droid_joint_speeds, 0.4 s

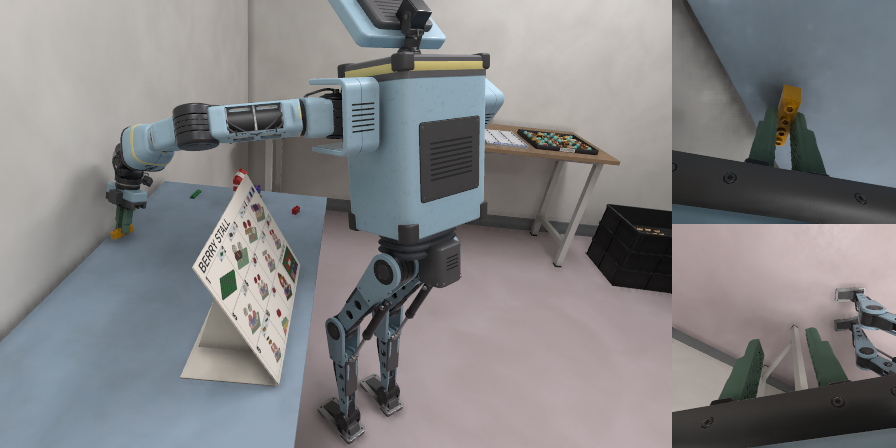R joints 129 59 -124 115 -85 72 135, 426 -314 183, 1 0 -100, -99 -11 -1, 44. L joints 94 70 -111 59 86 -64 -72, 405 701 36, -11 26 -96, -92 -40 -1, 14. Torso joints 480. Base. Camera -782 910 681, 67 -57 -47, -61 -79 9

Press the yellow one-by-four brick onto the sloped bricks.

[-0.01, -0.01, 0.00, -0.01, 0.00, -0.01, 0.00, 0.60, 0.38, 0.07, -0.09, 0.67, -0.18, -0.42, 0.75, 1.00, 0.003, 0.000, 0.000, 0.000]
